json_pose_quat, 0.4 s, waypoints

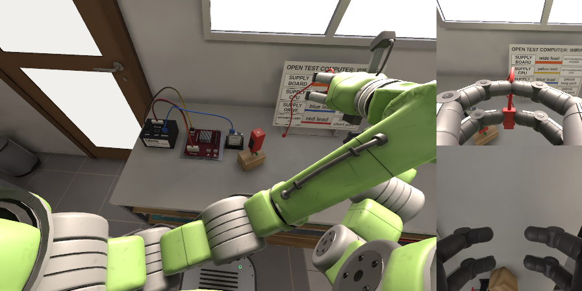R 519 -469 1012, 0 25 -97, -100 0 0, 32, tips 19 -24 131, 18 24 131, -18 24 130, -18 -24 130. L 475 -215 1341, 88 0 -47, 0 -100 0, 0, tips 19 8 132, 18 -5 132, -18 -13 130, -18 13 130. Base. Camera 106 3 1592, 58 6 -81, 9 -100 0
{"right": {"position": [0.519, -0.469, 1.012], "rotation": [0.090, -0.701, 0.701, 0.091], "gripper": 0.032, "thumb": [0.019, -0.024, 0.131], "index": [0.018, 0.024, 0.131], "middle": [-0.018, 0.024, 0.130], "ring": [-0.018, -0.024, 0.130]}, "left": {"position": [0.475, -0.215, 1.341], "rotation": [0.000, -0.858, 0.002, -0.514], "gripper": 0.000, "thumb": [0.019, 0.008, 0.132], "index": [0.018, -0.005, 0.132], "middle": [-0.018, -0.013, 0.130], "ring": [-0.018, 0.013, 0.130]}, "base": [0.000, 0.000, 0.000]}

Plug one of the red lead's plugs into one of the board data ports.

{"right": {"thumb": [0.019, -0.024, 0.132]}, "left": {"position": [0.474, -0.213, 1.342], "thumb": [0.018, -0.012, 0.115], "index": [0.018, 0.025, 0.105], "middle": [-0.018, 0.016, 0.108], "ring": [-0.018, -0.016, 0.109]}}
